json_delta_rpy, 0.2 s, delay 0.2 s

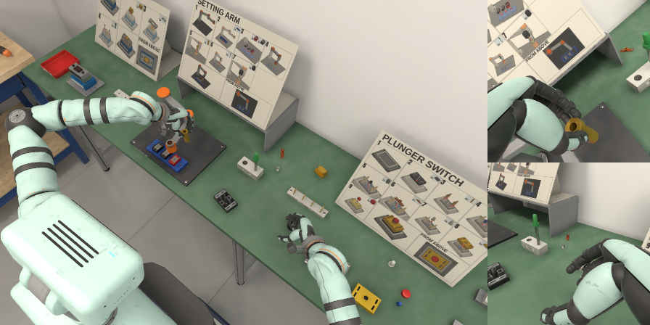R 460 -132 145, -17 67 -73, 97 25 0, 35, tips 13 7 105, 12 72 106, 5 36 62. L 504 292 206, 1 -14 -99, -100 0 -1, 15, tips 13 -24 104, 19 -50 105, 5 -53 105. Base. Camera 96 -277 1089, 41 34 -85, 63 -78 0

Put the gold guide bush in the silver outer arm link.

{"right": {"grip": 0.43}, "left": {"position": {"x": -9.9, "y": 12.7, "z": -9.8}, "grip": 0.01}}
